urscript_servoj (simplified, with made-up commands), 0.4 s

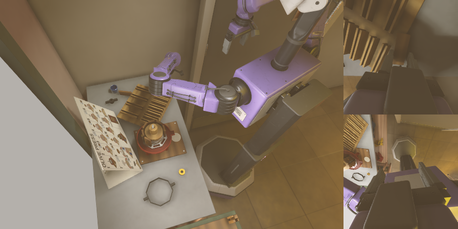R joints 156 14 78 107 4 -100 111, 260 40 432, 0 0 -100, 0 -100 0, 94. L joints 84 40 69 89 -76 -103 137, 515 279 27, -3 40 -92, 77 -57 -27, 39. Torso joints 799. Base. Camera -212 706 1085, 42 -30 -86, -55 -83 2
right: servoj([2.7284, 0.2459, 1.3619, 1.8589, 0.0775, -1.7412, 1.9417])
right: rq_move(0)
left: servoj([1.4725, 0.7016, 1.2018, 1.5598, -1.3227, -1.7922, 2.3993])
left: rq_move(150)
set_torso([0.799])
set_base([0.000, 0.000, 0.0000])

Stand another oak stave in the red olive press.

right: servoj([2.7295, 0.2455, 1.3623, 1.8557, 0.0808, -1.7452, 1.9424])
left: servoj([1.4611, 0.7067, 1.2095, 1.5594, -1.3322, -1.7907, 2.3966])
left: rq_move(158)
set_torso([0.798])
set_base([0.000, 0.000, 0.0002])
